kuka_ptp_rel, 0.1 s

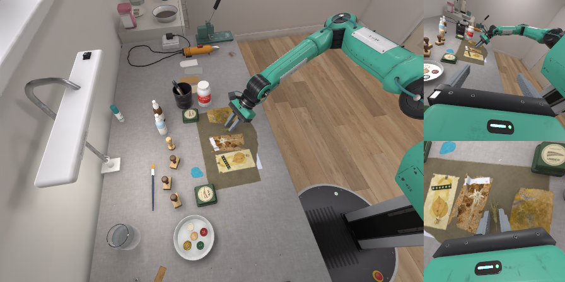R joints 12 85 -30 111 -106 41 6, 545 -476 20, 54 20 -82, 36 -93 1, 21. L joints 38 34 -27 103 120 -76 136, 528 88 205, -22 -96 -18, -96 18 21, 110. Torso joints 522. Camera 681 -1 706, -6 -52 -85, -99 16 -3

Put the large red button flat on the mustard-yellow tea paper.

R: PTP_REL {A1 -0.02, A2 0.00, A3 -0.01, A4 0.01, A5 0.10, A6 0.03, A7 -0.01}
R: GRIP(26.0)
